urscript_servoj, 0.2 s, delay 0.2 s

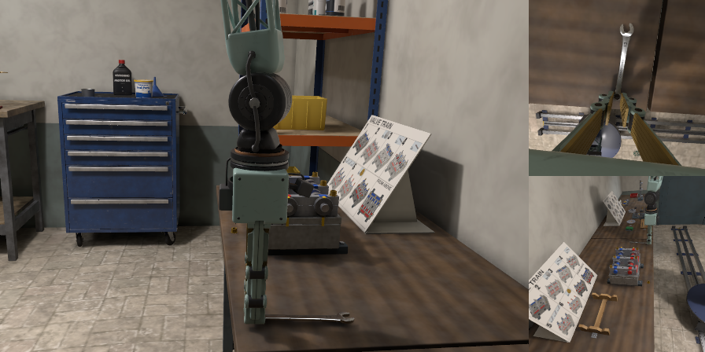R joints 107 53 119 1 8 -14, -156 -630 32, 0 0 -100, -100 6 0, 18. Torso joints 224. Base. Camera -879 -543 427, 96 -13 -23, -12 -99 3
servoj([1.8593, 0.9223, 2.0748, 0.0129, 0.1460, -0.2395])
rq_move(229)
set_torso([0.224])
set_base([0.000, 0.000, 0.0000])

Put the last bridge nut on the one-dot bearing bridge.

servoj([1.8564, 0.9298, 2.0775, -0.0319, 0.1299, -0.1922])
rq_move(206)
